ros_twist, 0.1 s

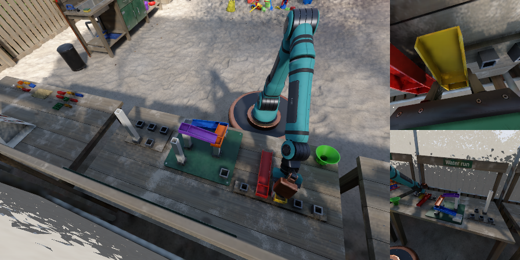R 780 154 45, 64 4 -76, -5 100 1, 50. Camera 1101 -25 893, -50 -31 -81, -40 91 -11

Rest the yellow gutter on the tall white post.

twist: {linear: {x: -0.006, y: -0.028, z: 0.131}, angular: {x: 0.00, y: 0.00, z: 0.00}}
gripper: {position: 0.038}
